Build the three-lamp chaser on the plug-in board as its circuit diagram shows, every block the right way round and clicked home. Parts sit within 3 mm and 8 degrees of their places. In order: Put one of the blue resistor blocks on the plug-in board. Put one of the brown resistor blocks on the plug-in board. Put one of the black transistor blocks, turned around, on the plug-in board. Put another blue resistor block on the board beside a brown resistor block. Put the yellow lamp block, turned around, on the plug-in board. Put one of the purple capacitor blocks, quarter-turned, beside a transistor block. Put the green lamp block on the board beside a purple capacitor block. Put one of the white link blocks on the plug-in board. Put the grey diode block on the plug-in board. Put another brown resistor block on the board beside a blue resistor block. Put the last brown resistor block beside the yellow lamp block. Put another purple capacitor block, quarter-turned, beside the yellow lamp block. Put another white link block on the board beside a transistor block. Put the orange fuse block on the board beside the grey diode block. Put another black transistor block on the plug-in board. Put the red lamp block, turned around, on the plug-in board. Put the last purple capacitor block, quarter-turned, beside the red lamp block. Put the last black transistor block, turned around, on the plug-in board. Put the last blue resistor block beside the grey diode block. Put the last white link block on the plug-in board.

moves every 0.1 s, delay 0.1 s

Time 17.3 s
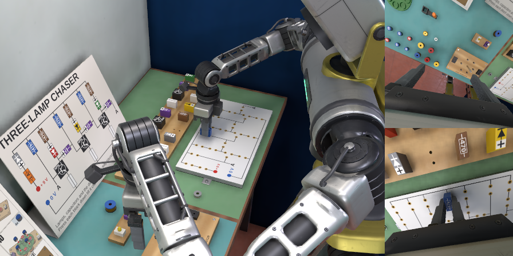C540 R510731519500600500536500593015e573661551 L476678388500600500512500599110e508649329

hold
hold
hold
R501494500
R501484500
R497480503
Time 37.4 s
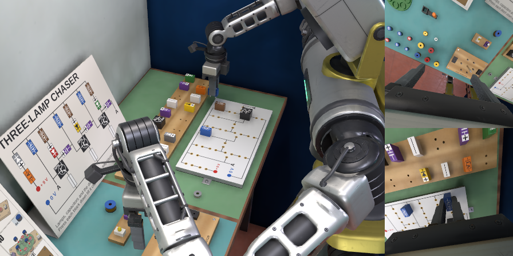C540 R518719551500600500536500593015e582630558 L476678388500600500512500599110e508649329

R504505471
R503510482
R501516491
R500519497
R500514500
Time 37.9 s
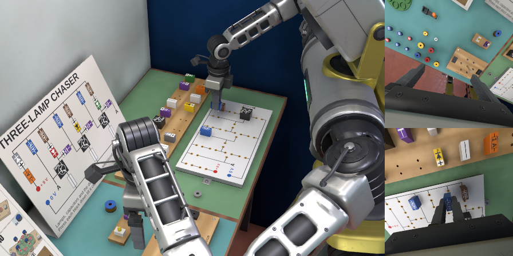C540 R519725542500600500536500593015e581636558 L476678388500600500512500599110e508649329

hold
hold
hold
R500503500
R501506500
R501509500
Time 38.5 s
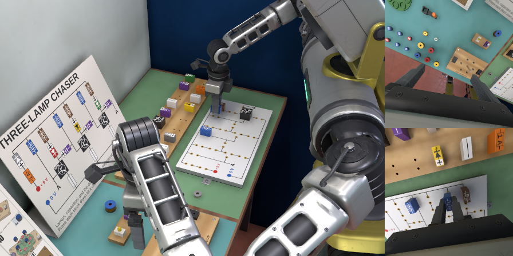C540 R519726542500600500536500593015e580637558 L476678388500600500512500599110e508649329

R500510500
R499511500
R500510500
R500507500
hold
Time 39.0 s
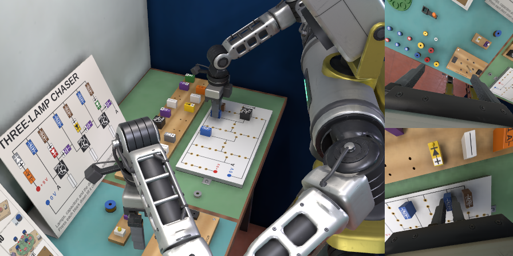C540 R519731542500600500536500593015e580640558 L476678388500600500512500599110e508648329

R500502500
R500500500
R500499500
hold
hold
R500499500500500500515
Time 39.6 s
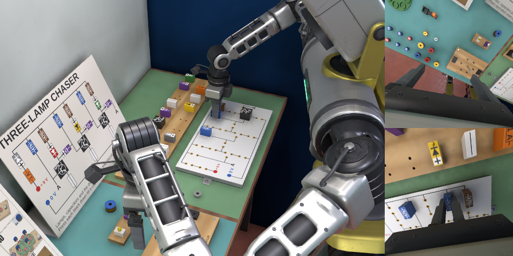C540 R519731542500600500536500593015e580640558 L476678388500600500512500599110e508649329

hold
hold
hold
R500494500
R500484500
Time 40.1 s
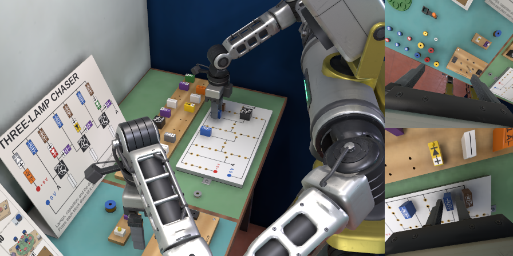C540 R519730542500600500536500593030e580639558 L476678388500600500512500599110e508649329

R494480502
R484485506
R470493512
R454498517
R453501517
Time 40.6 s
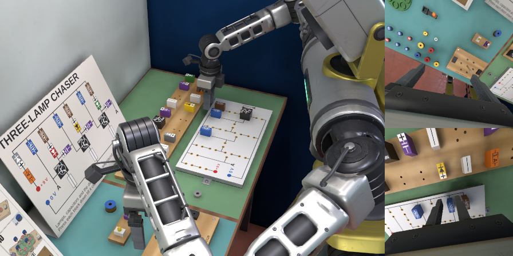C540 R507724547500600500536500593030e575646556 L476678388500600500512500599110e508649329

R464503512
R480504507
hold
R499501501
hold
